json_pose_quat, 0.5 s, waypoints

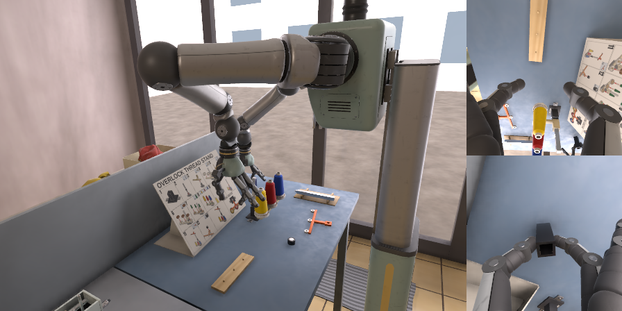R 600 -317 57, 0 -1 -100, -79 -61 1, 17, tips 0 -17 144, 23 96 135, 0 18 146, -23 93 137. L 357 201 246, 0 1 -100, 100 1 0, 54, tips 0 37 145, 23 -102 129, 0 -35 147, -23 -103 129. Base. Camera -131 943 701, 51 -80 -33, -85 -52 -5
{"right": {"position": [0.600, -0.317, 0.057], "rotation": [0.003, 0.897, -0.442, 0.000], "gripper": 0.017, "thumb": [0.000, -0.017, 0.144], "index": [0.023, 0.096, 0.135], "middle": [0.000, 0.018, 0.146], "ring": [-0.023, 0.093, 0.137]}, "left": {"position": [0.357, 0.201, 0.246], "rotation": [0.003, -0.705, -0.709, 0.000], "gripper": 0.054, "thumb": [0.000, 0.037, 0.145], "index": [0.023, -0.102, 0.129], "middle": [0.000, -0.035, 0.147], "ring": [-0.023, -0.103, 0.129]}, "base": [0.000, 0.000, 0.000]}

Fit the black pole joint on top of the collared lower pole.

{"right": {"position": [0.578, -0.288, 0.156], "rotation": [0.002, 0.922, -0.386, 0.003], "gripper": 0.003, "thumb": [0.000, 0.008, 0.133], "index": [0.023, 0.085, 0.142], "middle": [0.000, -0.019, 0.125], "ring": [-0.023, 0.084, 0.142]}, "left": {"position": [0.357, 0.200, 0.247], "rotation": [0.003, -0.705, -0.709, -0.001], "index": [0.023, -0.103, 0.130]}}
